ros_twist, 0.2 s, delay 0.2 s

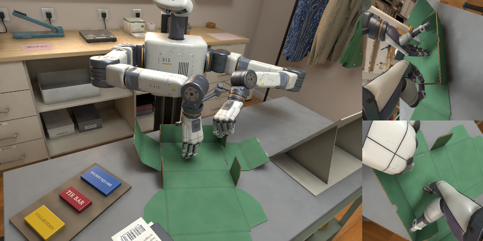R 512 5 51, -55 -30 -78, 68 39 -63, 96, tips 16 -12 123, 21 105 124, 4 104 125, -12 108 122, -28 104 102. L 515 153 59, 29 18 -94, -54 84 0, 0, tips 13 -36 106, 20 -50 105, 6 -45 62, -10 -43 56, -22 -42 51. Base. Camera 1174 -130 562, -83 15 -54, 11 99 10

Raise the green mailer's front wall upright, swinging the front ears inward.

right_twist: {linear: {x: -0.005, y: -0.004, z: -0.009}, angular: {x: 0.08, y: -0.11, z: -0.01}}
right_gripper: {position: 0.096}
right_thumb: {thumb_x: 0.000, thumb_y: 0.000, thumb_z: 0.000}
right_index: {index_x: 0.000, index_y: 0.000, index_z: 0.000}
right_middle: {middle_x: 0.000, middle_y: 0.000, middle_z: 0.000}
right_ring: {ring_x: 0.000, ring_y: 0.000, ring_z: 0.000}
right_little: {little_x: 0.000, little_y: 0.000, little_z: 0.000}
left_twist: {linear: {x: 0.004, y: 0.000, z: -0.002}, angular: {x: 0.00, y: 0.00, z: 0.00}}
left_gripper: {position: 0.000}
left_thumb: {thumb_x: 0.000, thumb_y: 0.000, thumb_z: 0.000}
left_index: {index_x: 0.000, index_y: 0.000, index_z: 0.000}
left_middle: {middle_x: 0.000, middle_y: 0.000, middle_z: 0.000}
left_ring: {ring_x: 0.000, ring_y: 0.000, ring_z: 0.000}
left_little: {little_x: 0.000, little_y: 0.000, little_z: 0.000}
cmd_vel: {linear: {x: 0.000, y: 0.000}, angular: {z: 0.00}}
